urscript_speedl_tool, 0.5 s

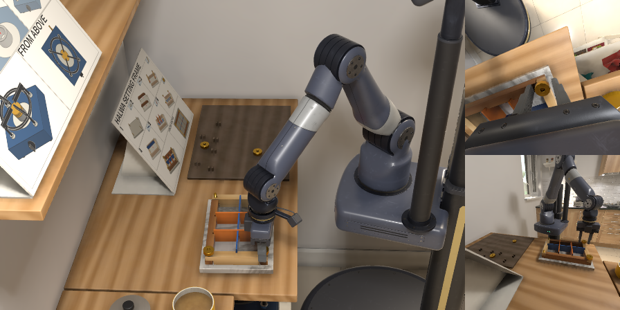R 25 1225 1193, 0 100 0, -15 0 -99, 39. Base. Camera 2138, -3 61 79, 100 4 0

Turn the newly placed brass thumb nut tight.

speedl(in_tool([0.000, -0.001, 0.001, 0.00, 0.00, -1.07]), a=5)
rq_move(255)
set_base([0.000, 0.000, 0.000])
